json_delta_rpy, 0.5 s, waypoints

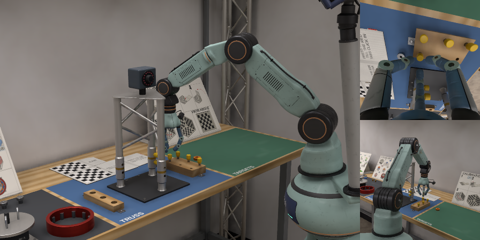R 491 -269 90, -1 0 -100, -41 91 1, 29, tips 0 -23 147, 19 11 147, -19 11 147. Base. Camera 487 1641 698, -2 -97 -25, -100 2 -1

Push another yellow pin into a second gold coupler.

{"arm": {"position": {"x": -2.2, "y": -1.3, "z": -22.0}, "rotation": {"roll": -0.1, "pitch": 0.0, "yaw": 0.0}, "grip": 0.19, "thumb": {"thumb_x": 0.0, "thumb_y": 2.6, "thumb_z": 0.0}, "index": {"index_x": -2.5, "index_y": -1.5, "index_z": 0.0}, "middle": {"middle_x": 2.5, "middle_y": -1.5, "middle_z": 0.0}}}
